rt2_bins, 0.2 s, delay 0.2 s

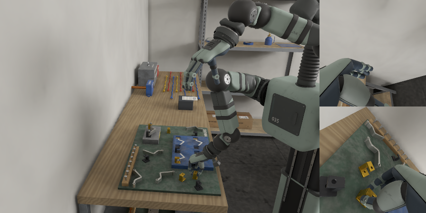R 388 -190 900, 0 0 -100, 71 -70 0, 5, tips 13 28 104, 13 51 105, 6 38 53, -8 35 48. L 567 59 1415, 0 0 -100, -100 0 0, 81, tips 13 10 103, 18 -89 104, 3 -89 105, -11 -90 102. Base. Camera 951 604 1613, -40 -84 -38, -90 43 2

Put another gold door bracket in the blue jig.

0 127 114 139 129 125 114 255 128 128 128 128 128 128 128 128 128 128 128 128 128 128 128 128 128 128 0 128 128 128 128 128 128 128 128 128 128 128 128 128 128 128
